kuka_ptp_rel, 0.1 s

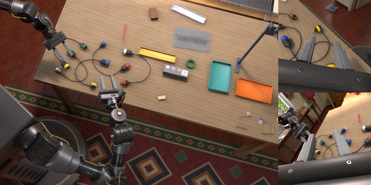R joints 16 43 3 135 -57 -4 -88, 476 -192 274, 54 82 -17, 76 -57 -31, 39. L joints 77 47 -101 107 -23 26 -138, 462 92 139, -13 -88 -45, -94 25 -23, 38. Torso joints 713. Base. Camera 134 -609 1571, 28 19 -94, 66 -75 5

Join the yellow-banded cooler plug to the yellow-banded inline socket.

R: PTP_REL {A1 4.93, A2 -2.40, A3 -4.75, A4 0.08, A5 -3.35, A6 -2.55, A7 5.47}
L: PTP_REL {A1 0.19, A2 -0.12, A3 -0.50, A4 1.51, A5 -1.06, A6 -3.62, A7 1.33}
SET_torso({t1 -0.8})
